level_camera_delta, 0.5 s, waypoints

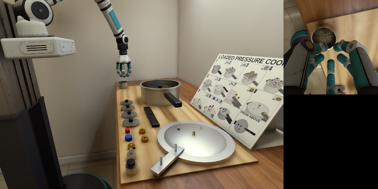R -139 213 1206, -1 100 -1, 56 0 -83, 30, tips 0 -23 147, 22 -7 147, 14 18 147, -13 19 147, -22 -7 146. Base. Camera 328, -1 30 96, 100 4 0

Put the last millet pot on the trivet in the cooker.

R465506545501511499499t500500500i499500500m500500500r500499500l500500500 B500500500
